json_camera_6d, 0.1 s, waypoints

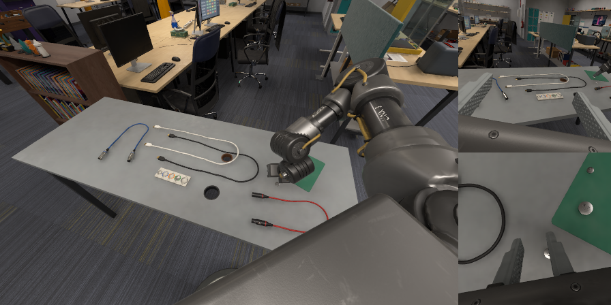R 194 81 696, -1 18 98, 100 -1 1, 32. L -595 119 328, 57 -57 59, 81 52 -28, 110. Base. Head -24 49. Camera 646, 0 -66 -75
{"right": {"position": [0.194, 0.081, 0.696], "rotation": [-0.017, -0.984, 0.178, 1.000, -0.015, 0.013], "gripper": 0.032}, "left": {"position": [-0.595, 0.119, 0.328], "rotation": [0.149, -0.638, -0.756, 0.810, 0.517, -0.276], "gripper": 0.110}, "base": [0.000, 0.000, 0.000], "head": [-0.420, 0.850]}

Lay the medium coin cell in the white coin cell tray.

{"right": {"position": [0.209, 0.116, 0.717], "rotation": [-0.044, -0.982, 0.182, 0.998, -0.037, 0.041], "gripper": 0.032}, "left": {"position": [-0.595, 0.119, 0.328], "rotation": [0.150, -0.638, -0.756, 0.811, 0.517, -0.275], "gripper": 0.110}, "base": [0.000, 0.000, 0.000], "head": [-0.417, 0.850]}
